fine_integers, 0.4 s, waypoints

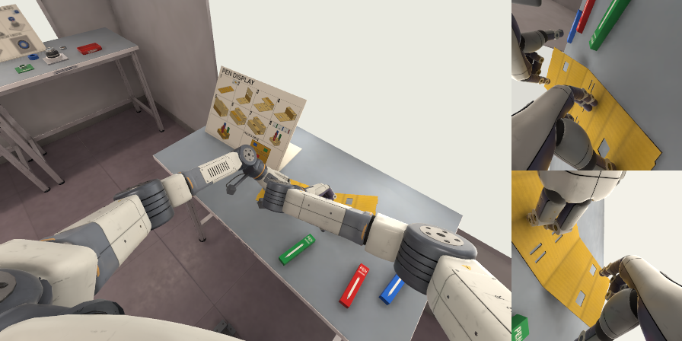R 545 -81 936, -10 -73 -68, 99 -14 0, 71, tips 15 -13 123, 15 104 124, 7 43 74, -10 41 66, -22 39 59. L 616 77 865, 39 -21 -90, 40 92 -4, 88, tips 11 5 124, 22 -99 125, 7 -98 126, -10 -41 65, -21 -40 58. Camera 118 23 1559, 63 19 -75, 29 -96 0
54514,-8087,93644,18675,16197,-8170,7126,1492,-1250,12283,1514,10441,12413,651,4311,7443,-994,4064,6623,-2156,3923,5938,61569,7748,86501,5394,26403,-1849,8827,1120,468,12405,2155,-9936,12470,654,-9782,12555,-1000,-4052,6517,-2144,-3968,5825

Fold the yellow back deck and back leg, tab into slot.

54418,-8774,93444,17940,16893,-7605,4803,1498,514,12424,1513,9080,12548,652,4313,7454,-996,4066,6639,-2123,3927,5904,61634,7656,84788,5437,26503,-1696,8664,1488,281,12519,2415,-9806,12546,652,-9802,12555,-1003,-4055,6535,-2067,-3973,5763
